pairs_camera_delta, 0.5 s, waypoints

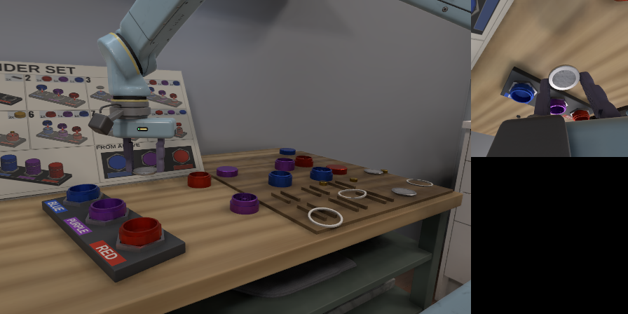R -189 15 565, -2 98 21, 100 1 5, 43. Base. Camera 206, 2 -98 -21

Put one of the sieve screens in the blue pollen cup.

position x=-91 y=+2 z=-45 rotation rx=-0.4 ry=+12.7 rz=+2.9 grip=-4 | base forward=+0 left=+0 turn_left=+0.0
